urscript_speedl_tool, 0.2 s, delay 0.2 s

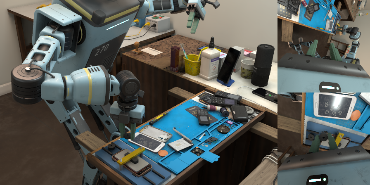R -40 694 972, -1 100 1, 96 1 -29, 27. L 238 446 1450, -29 69 -66, -47 -70 -53, 41. Base. Camera 1535, 0 47 88, 100 0 0

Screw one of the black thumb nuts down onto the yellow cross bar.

speedl(in_tool([-0.101, 0.093, 0.002, 0.03, -0.01, -0.90]), a=5) # right
rq_move(197) # right
speedl(in_tool([0.000, 0.000, 0.000, 0.00, 0.00, 0.00]), a=5) # left
rq_move(161) # left
set_base([0.000, 0.000, 0.00])
